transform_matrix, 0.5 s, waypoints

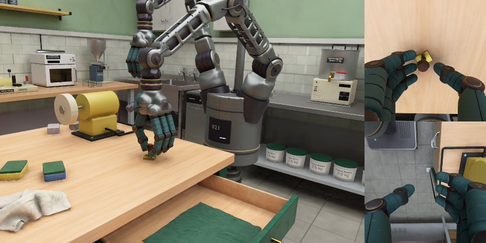R 429 -353 1174, 0 0 -100, 100 0 0, 56, tips 0 -44 232, 37 41 235, 0 41 235, -37 41 235. L 787 63 925, -1 2 -100, 0 -100 -2, 44, tips 0 37 232, 37 -35 234, 0 -35 234, -37 -35 234. Camera 1578 842 1308, -76 -60 -24, -63 78 4
right matrix: -0.002 1.000 0.001 0.429 1.000 0.002 0.000 -0.353 0.000 0.001 -1.000 1.174; gripper: 0.056; thumb: 0.000 -0.044 0.232; index: 0.037 0.041 0.235; middle: 0.000 0.041 0.235; ring: -0.037 0.041 0.235
left matrix: 1.000 0.005 -0.013 0.787 0.005 -1.000 0.015 0.063 -0.013 -0.016 -1.000 0.925; gripper: 0.044; thumb: 0.000 0.037 0.232; index: 0.037 -0.035 0.234; middle: 0.000 -0.035 0.234; ring: -0.037 -0.035 0.234

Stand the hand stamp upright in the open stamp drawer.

right matrix: -0.002 1.000 -0.001 0.428 1.000 0.002 0.001 -0.353 0.001 -0.001 -1.000 1.174
left matrix: 1.000 0.004 -0.004 0.800 0.004 -1.000 0.009 0.063 -0.004 -0.009 -1.000 0.925
